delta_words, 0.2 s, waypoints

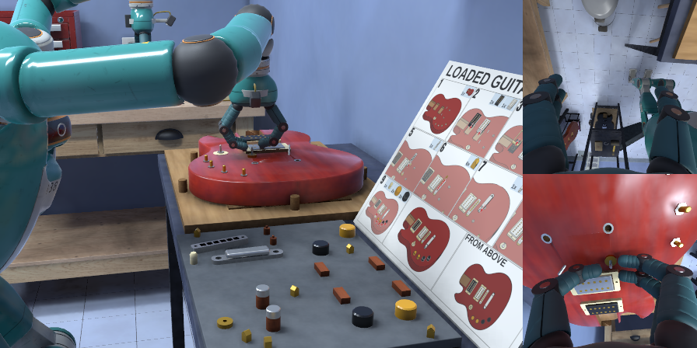R -17 288 1126, -2 100 9, -99 -1 -11, 20, tips 0 -19 129, 12 18 130, -12 18 131. L -296 183 1548, 0 100 0, 22 0 -98, 126, tips 0 75 145, 12 -74 147, -12 -74 147. Base. Camera 1209, 0 29 96, 100 0 0

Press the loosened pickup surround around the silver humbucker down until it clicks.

R up 1 close 1t500500500i500500500m500500500 L right 0 B500500500
